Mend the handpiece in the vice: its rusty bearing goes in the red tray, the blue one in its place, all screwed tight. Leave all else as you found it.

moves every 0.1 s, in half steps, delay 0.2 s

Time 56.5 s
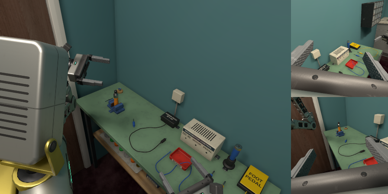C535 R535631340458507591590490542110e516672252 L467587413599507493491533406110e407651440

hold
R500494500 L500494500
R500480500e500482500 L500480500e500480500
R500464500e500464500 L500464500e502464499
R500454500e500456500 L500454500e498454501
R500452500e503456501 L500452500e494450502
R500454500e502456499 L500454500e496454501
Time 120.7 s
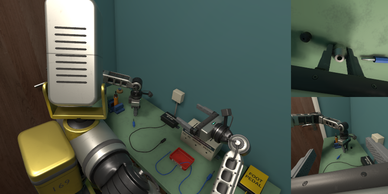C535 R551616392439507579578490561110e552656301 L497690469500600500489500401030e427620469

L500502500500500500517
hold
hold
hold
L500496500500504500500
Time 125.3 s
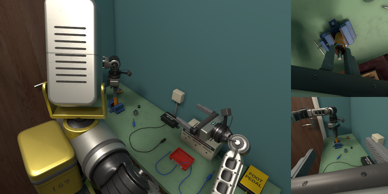C535 R550616392439507579578490562110e552656301 L465663481500600499516499401020e396609463

L503490503501384497500
L503490503502384499500
L503488503502384499500
L503488503502384499500
Re501500502 L503488503502384499500e500492500
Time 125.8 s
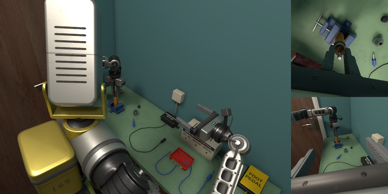C535 R551616392439507579578490562110e552656301 L465663480500600499591500459020e396609463

L503488503502384499500
L501488504502384499500
L501488504502384499500
L501488502502384499500
L501488502502402499500
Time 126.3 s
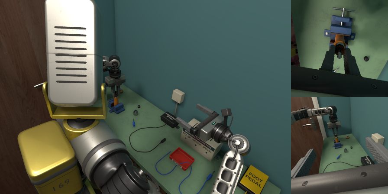C535 R551616392439507579578490561110e552656301 L466662481500600499571501571020e396608463

L501490502502446499500
hold
hold
L501490502500548500500
L501488502500598500500
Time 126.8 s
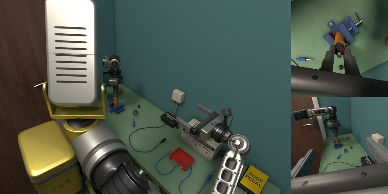C535 R551616392439507579578490562110e552656301 L466662481500600500511500599020e396609463

L501488502502616499500
L501488502502616499500
L501490502502616499500
Re501500502 L501490502502618499500e500492500
L501490504502618499500
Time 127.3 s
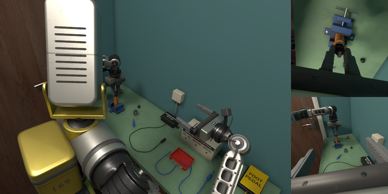C535 R551616392439507579578490562110e552656301 L466661480500600499578501562020e396609463

L501490504502618499500
L501490504501618497500
L503490503501618497500
L503490503502618499500
L503490503502618499500
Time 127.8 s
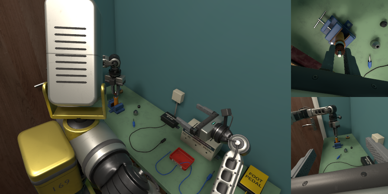C535 R551616392439507579578490562110e552656301 L465661480500600499591500459020e396608463

L503490503501618497500
L503490503501618497500
L505490503501618497500
L504490501499618498500e501494502
L504490501499618498500e501494502
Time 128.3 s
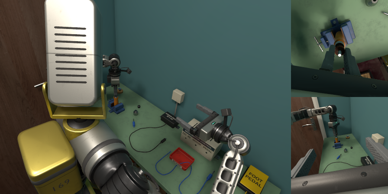C535 R550616392439507579578490562110e552656301 L465660481499600500517500401020e396609463

L504490501501620497500e501496502
L504490501501620497500e501500502
L504490499502618499500e500500500
L504490499500618500500e501498502
L502490499500618500500e501498502
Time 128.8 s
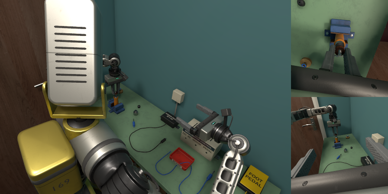C535 R551616392439507579578490562110e552656301 L465660481500600500414500450020e396608463

L502490499499618498500e501498502
L502490499499616498500e501498502
L502490499500616500500e500498500
L500490500502600499500e500498500
L500492500502518499500
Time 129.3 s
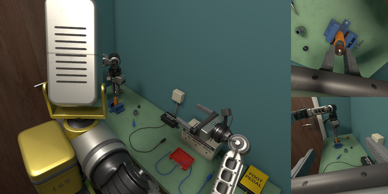C535 R551616392439507579578490562110e552656301 L466659481500600499416500555020e396608463

L500492500500432500500
L500490500500392500500
L500490500500384500500
L502490499500384500500
L502492499500384500500
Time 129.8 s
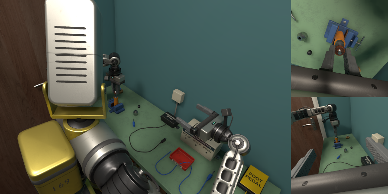C535 R551616392439507579578490562110e552656301 L466659481500600500419500559020e396608463

L502492499500386500500
L502492499500386500500
L502490499501384497500
L504490499501384497500e498494501
L504490499502384499500e500492500
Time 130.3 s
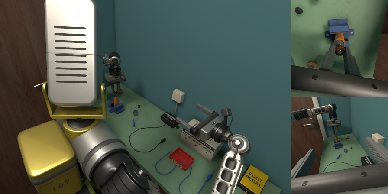C535 R550616392439507579578490562110e552656301 L465658481499600499416499446020e396608463

L504492499500384500500
L504492501501384497500
L504490501501384497500
L504490501502384499500
L504490501502384499500
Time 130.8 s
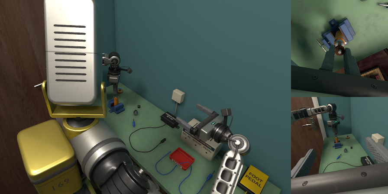C535 R550616392439507579578490562110e552656301 L465658481499600500510500400020e396608463

L505490503501384497500
L503490503501384497500
L503490503502384499500
L503490503502384499500
Re502500499 L503490503502384499500e500492500
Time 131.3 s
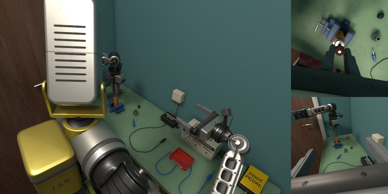C535 R550616392439507579578490562110e552656301 L465657480500600499593500463020e396608463

L503490503502384499500
L501490504502384499500
L501490504502384499500
L501490502502384499500
L501492502502392499500
